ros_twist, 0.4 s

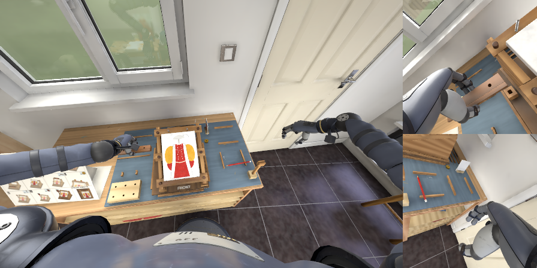R 582 -415 988, 0 0 -100, 59 81 0, 49, tips 15 15 124, 23 79 126, 6 79 125, -10 40 67, -21 39 60. L 442 385 977, 9 2 -100, -97 -24 -9, 29, tips 16 -24 124, 24 -68 125, 6 -67 126, -10 -42 56, -22 -42 51. Base. Head 6 52. Camera 125 8 1559, 61 6 -79, 11 -99 0

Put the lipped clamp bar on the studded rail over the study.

right_twist: {linear: {x: 0.000, y: 0.000, z: 0.000}, angular: {x: 0.00, y: 0.00, z: 0.00}}
right_gripper: {position: 0.049}
right_thumb: {thumb_x: 0.000, thumb_y: 0.000, thumb_z: 0.000}
right_index: {index_x: 0.000, index_y: 0.000, index_z: 0.000}
right_middle: {middle_x: 0.000, middle_y: 0.000, middle_z: 0.000}
right_ring: {ring_x: 0.000, ring_y: 0.000, ring_z: 0.000}
right_little: {little_x: 0.000, little_y: 0.000, little_z: 0.000}
left_twist: {linear: {x: 0.077, y: -0.173, z: 0.144}, angular: {x: 0.04, y: -0.09, z: -0.01}}
left_gripper: {position: 0.014}
left_thumb: {thumb_x: -0.001, thumb_y: 0.002, thumb_z: 0.003}
left_index: {index_x: 0.000, index_y: 0.000, index_z: 0.000}
left_middle: {middle_x: 0.000, middle_y: 0.000, middle_z: 0.000}
left_ring: {ring_x: 0.000, ring_y: 0.000, ring_z: 0.000}
left_little: {little_x: 0.000, little_y: 0.000, little_z: 0.000}
cmd_vel: {linear: {x: 0.000, y: 0.000}, angular: {z: 0.000}}
head: {pan: 0.00, tilt: 0.00}
